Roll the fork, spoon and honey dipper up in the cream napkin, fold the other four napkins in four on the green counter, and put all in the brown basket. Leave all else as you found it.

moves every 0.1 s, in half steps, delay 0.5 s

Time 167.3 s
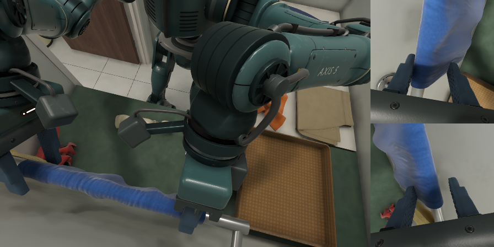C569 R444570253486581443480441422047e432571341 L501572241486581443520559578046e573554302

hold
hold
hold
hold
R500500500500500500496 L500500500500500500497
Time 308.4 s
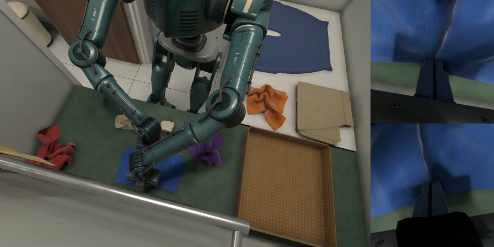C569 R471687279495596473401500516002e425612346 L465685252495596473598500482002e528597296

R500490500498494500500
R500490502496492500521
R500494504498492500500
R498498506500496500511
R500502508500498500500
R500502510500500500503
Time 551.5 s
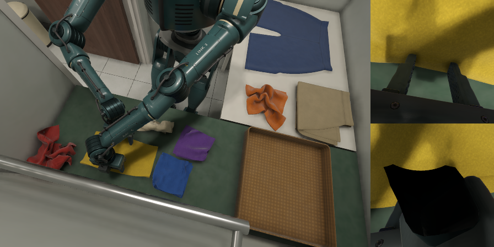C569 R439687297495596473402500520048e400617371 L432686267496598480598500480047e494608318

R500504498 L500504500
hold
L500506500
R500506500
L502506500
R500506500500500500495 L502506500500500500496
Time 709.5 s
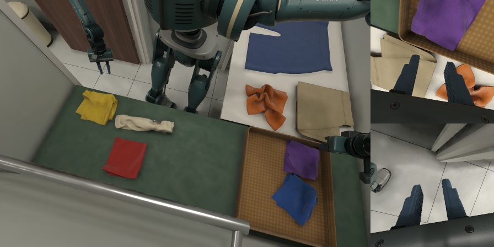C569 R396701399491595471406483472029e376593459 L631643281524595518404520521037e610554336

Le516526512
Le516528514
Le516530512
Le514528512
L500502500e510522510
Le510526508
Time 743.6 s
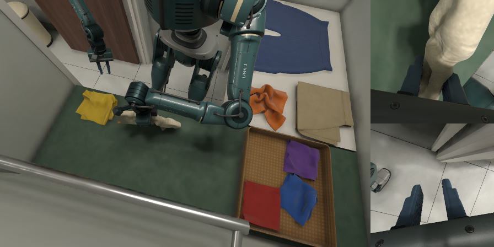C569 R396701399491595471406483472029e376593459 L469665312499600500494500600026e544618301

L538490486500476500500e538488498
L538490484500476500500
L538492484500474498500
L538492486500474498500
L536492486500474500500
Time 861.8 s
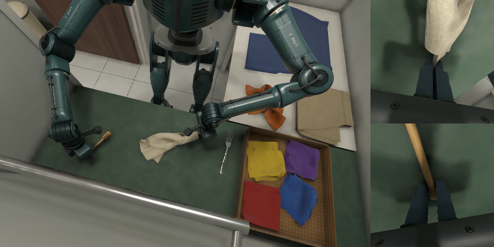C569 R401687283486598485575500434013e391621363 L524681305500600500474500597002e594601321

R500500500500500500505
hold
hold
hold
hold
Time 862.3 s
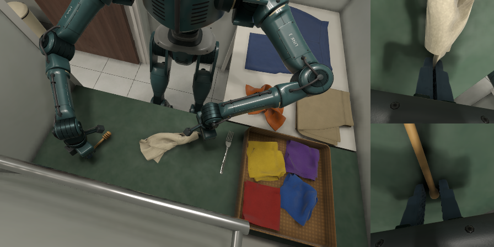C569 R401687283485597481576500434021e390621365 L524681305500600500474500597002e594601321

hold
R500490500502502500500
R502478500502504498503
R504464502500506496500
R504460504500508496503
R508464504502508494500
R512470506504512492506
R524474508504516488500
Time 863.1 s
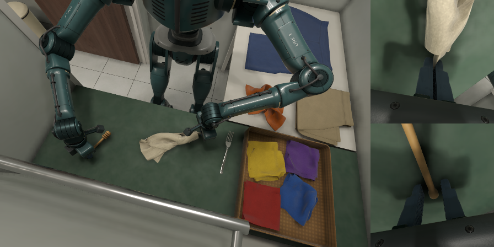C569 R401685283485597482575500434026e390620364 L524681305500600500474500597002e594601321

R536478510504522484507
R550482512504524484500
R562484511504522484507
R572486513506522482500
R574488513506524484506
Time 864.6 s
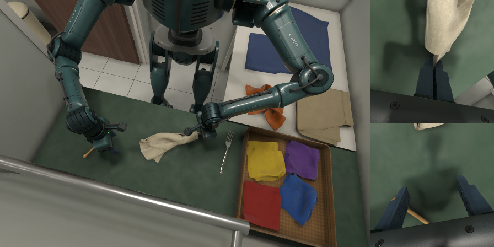C569 R438670291511599494530491405069e398625359 L524681305500600500474500597002e594601321

R532508504506512498500
R524506502502508498500
hold
R504500500500500500503
hold
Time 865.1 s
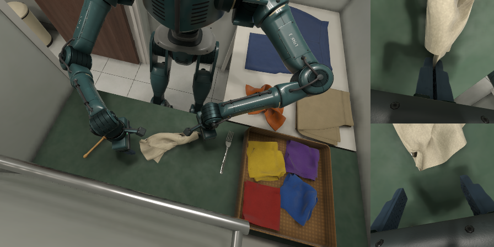C569 R453672293513599500514498401078e407628355 L524681305500600500474500597002e594601321

R500500500
hold
hold
R494508504500504504490
R490516508500510508473
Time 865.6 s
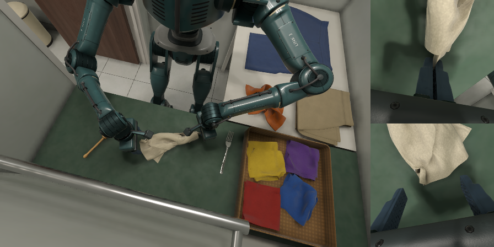C569 R457673293513599501509500400081e409629354 L524681305500600500474500597002e594601321

R486524510500516510500
R484528512500518514474
R484528510500518514500
R488526506500516512490
R492524502
R496518500
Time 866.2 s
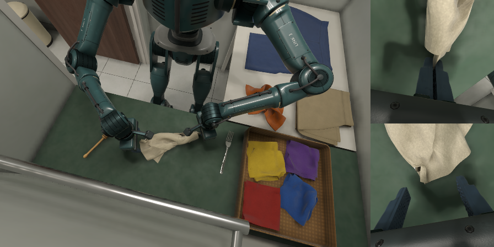C569 R456676294509600500502500400059e409630355 L524681305500600500474500597002e594601321

R498512500
R500508500500500500500
hold
hold
hold
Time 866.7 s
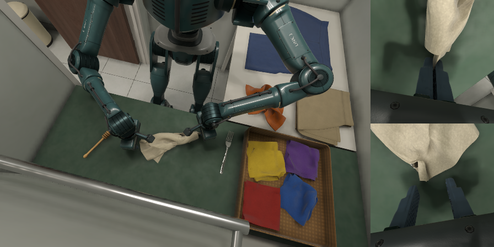C569 R453683296500600500491500400040e409632357 L524681305500600500474500597002e594601321

R500502500
R500504500
R500508500
R500508500
R500506500
R502506500
R502508500
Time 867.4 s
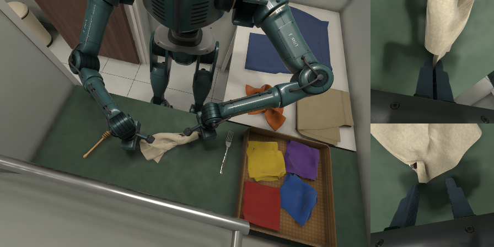C569 R453684296500600500491500400040e410633357 L524681305500600500474500597002e594601321

R500508500
R500506500
R500506500
R500506500
R500508500
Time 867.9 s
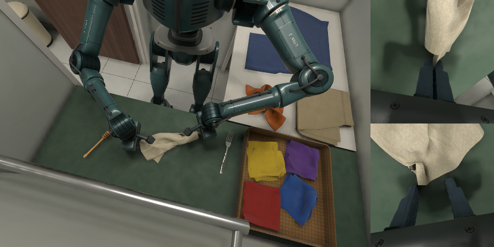C569 R453686296500600500491500400040e410633357 L524681305500600500474500597002e594601321

R500508500
R500508502
R500500500
hold
hold
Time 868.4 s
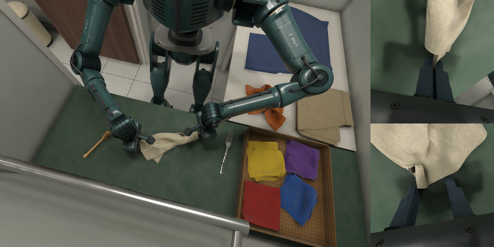C569 R453688296500600500491500400040e410634357 L524681305500600500474500597002e594601321

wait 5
R500502500500500500493
hold
hold
hold
R500502500500500500495
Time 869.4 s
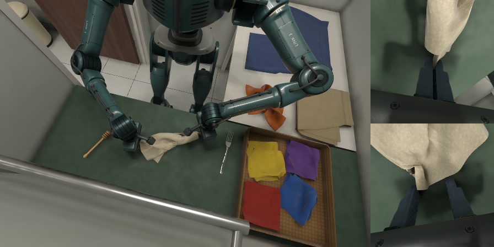C569 R453688296500600500491500400040e411634357 L524681305500600500474500597002e594601321

hold
R500502498500500500492
hold
hold
hold
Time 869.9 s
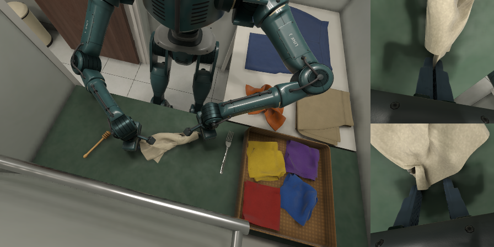C569 R453688296500600500491500400028e411634357 L524681305500600500474500597002e594601321

R500502500498500500496
hold
R498502500500500500500
hold
R500504500500500500495
hold
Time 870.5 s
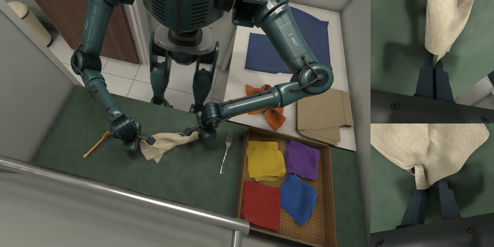C569 R453688296500600500491500400016e411634357 L524681305500600500474500597002e594601321

R500502498500500500494
R498502498500500500494
hold
hold
hold
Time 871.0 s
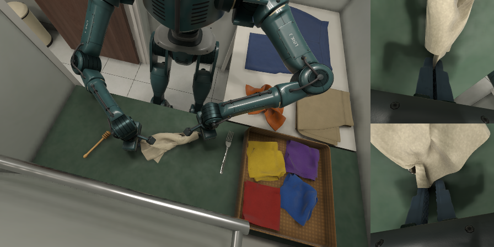C569 R453688296500600500491500400011e411634357 L524681305500600500474500597002e594601321

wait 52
R498498498500498500500
R498494500498496500500
R498490500498494500500
R498488500500494502500
R496488500500494502500
R496490500500494500500
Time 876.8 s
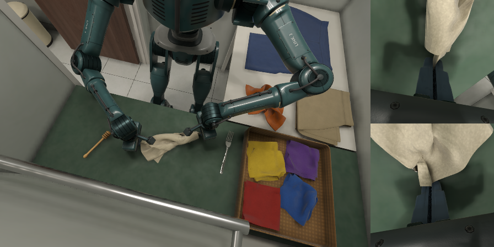C569 R453688296500600501491501400002e410634357 L524681305500600500474500597002e594601321

R494490500500496498500
R494488498500496498500
R494490498500496498500
R494492500500496498500
R494492500
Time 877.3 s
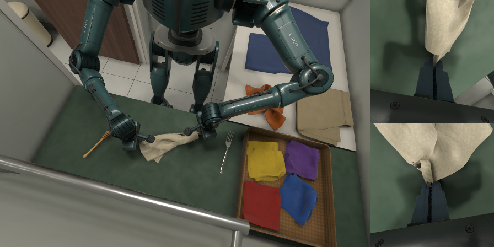C569 R452686296499600500497500400002e409632357 L524681305500600500474500597002e594601321

R492492498500498498500
R492492498500496498500
R490492500
R490492500500498498500
R490494498500498498500
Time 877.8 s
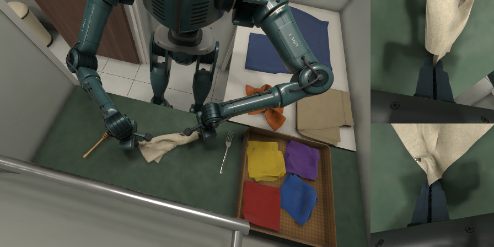C569 R450683296501600500500500400002e407631357 L524681305500600500474500597002e594601321

R492494498500496498500
R490494500
R490494500500498498500
R488496498500498498500
R488496498500496500500
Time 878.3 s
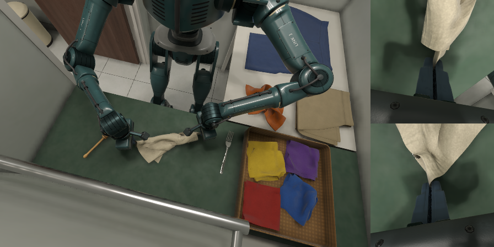C569 R448681296503600500503500400002e405630358 L524681305500600500474500597002e594601321

R488496498500496500500
R488494498500498498500
R488494498500498498500
R486496498
R486496498500498500500
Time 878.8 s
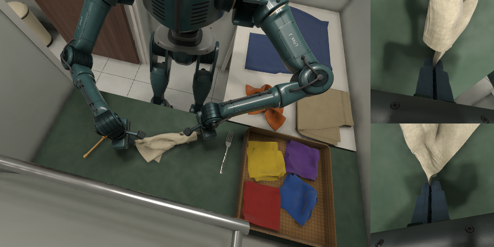C569 R446680295505600500506500400002e404629359 L524681305500600500474500597002e593601321

R484496498
R500500500500500500500 L500500500500500500500
hold
hold
hold
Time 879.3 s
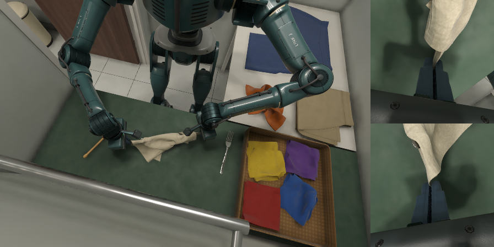C569 R443678295507600500508500400002e402629359 L524681305499600500474500597002e593601321

hold
hold
hold
hold
hold
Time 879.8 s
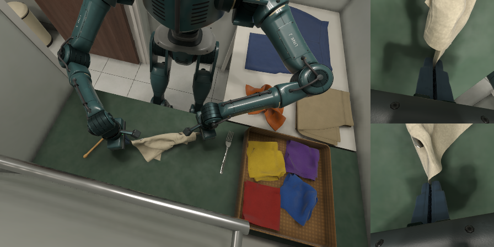C569 R443678295507600500509500400002e402629359 L523681305499600500474500597002e593601321

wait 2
R498502500
R494502498
R490500498
R488498498
R488500498
R488500498
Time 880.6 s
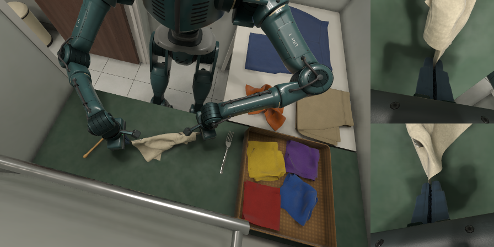C569 R443678295507600500509500400002e402629359 L524681305499600500474500597002e593601321

R488500498
R492500500
hold
R498500500
R500500500500500500509 L500500500
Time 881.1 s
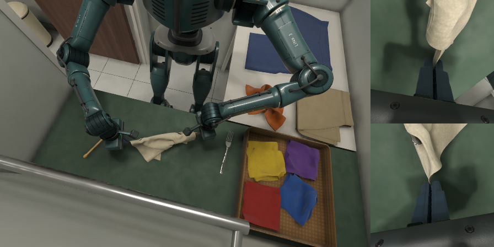C569 R441679295507600500509500400000e401628360 L524681305499600500474500597002e593601321

R504494500
R512486502500500502524
R524474502500500504500
R534464502500500504531
R538458502500500504500
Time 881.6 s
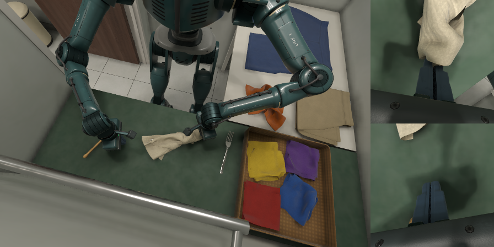C569 R439679295507600500509500400005e400628360 L524681305499600500474500597002e593601321

R538458502500500506527
R536460502500500506500
R530466502500500504516
R524472502500500502500e506480480
R518480502500500502500e498476484
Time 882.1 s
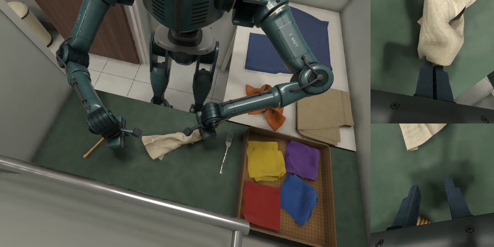C569 R446671295504600500509500400045e403627356 L524681305499600500474500597002e594601321

R510488500e500484490
hold
R500500500
hold
R500500500500500500496
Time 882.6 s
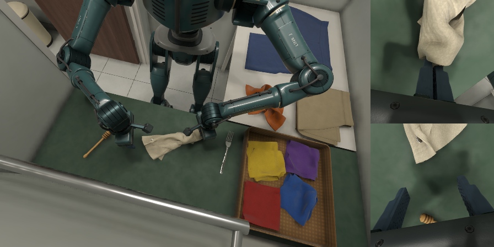C569 R454662295500600500509500400070e406622351 L524681305499600500474500597002e594601321

R502510504500498500500
R506526508500496500489
R510546512500492500500
R512564514500488500496
R512572514500490500500
R508566510500494500500
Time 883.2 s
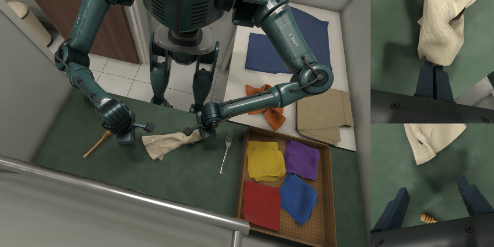C569 R454662295500600500509500400066e406622351 L524681305499600500474500597002e594601321

R504552504
R502538502
R502522500
hold
hold
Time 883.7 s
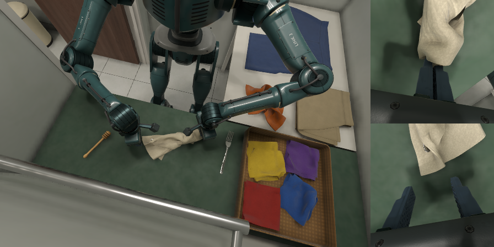C569 R457677299500600500516500401053e408628354 L524681305499600500474500597002e594601321

hold
hold
R500504500
R500506500
R500506500
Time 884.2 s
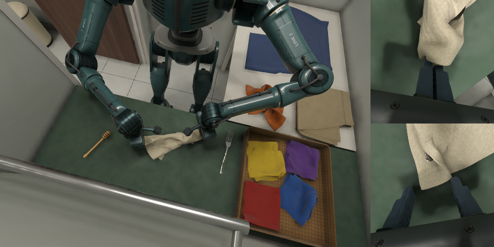C569 R457684299500600500517500401053e408630355 L524681305499600500474500597002e594601321

R500506500
R500506500
R500506500
R500506500
R500506500
R498506500
R498506500
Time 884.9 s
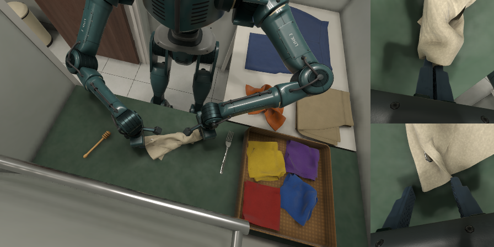C569 R457685299500600500517500401053e409630356 L524681305499600500474500597002e594601321

R500506500
R500506500
R500504500
R500506500
R500508500
